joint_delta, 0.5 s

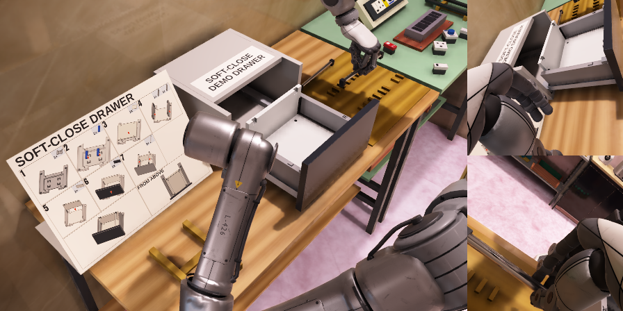R joints 88 64 -116 63 -56 99 5, 566 -442 168, 0 -1 -100, -100 1 0, 6, tips 16 37 134, 25 60 135, 6 59 135, -11 47 60. L joints 32 46 -10 139 73 -97 12, 503 193 263, 0 0 -100, -56 83 0, 46, tips 13 -20 134, 25 -82 136, 6 -82 135, -11 -82 131. Torso joints 778. Base. Camera 66 668 976, 47 -52 -71, -74 -67 0

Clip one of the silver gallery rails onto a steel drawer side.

R515535524576669422827494t501522492i499489496m500489494r500500500 L499500499500498501499500t500500500i500500500r500500500 T501 B500500500
